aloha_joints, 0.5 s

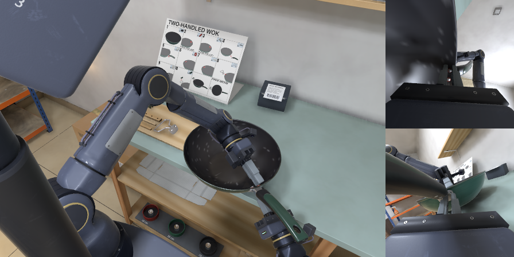R joints 72 79 40 115 63 50 17, 440 -138 66, 58 76 27, 80 -50 -33, 7. L joints -12 67 -1 74 51 74 137, 465 -118 83, -43 -83 -35, -19 -29 94, 10. Torso joints 526. Base. Camera -65 -205 746, 64 38 -67, 52 -86 0
[-0.214, 1.163, -0.017, 1.284, 0.887, 1.290, 2.399, 0.09, 1.263, 1.377, 0.707, 2.014, 1.104, 0.867, 0.291, 0.07, 0.526, 0.000, 0.000, 0.000]

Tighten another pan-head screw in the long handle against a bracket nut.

[-0.219, 1.167, -0.012, 1.295, 0.896, 1.276, 2.397, 0.00, 1.253, 1.383, 0.716, 2.014, 1.117, 0.857, 0.285, 0.04, 0.526, 0.000, 0.000, 0.000]
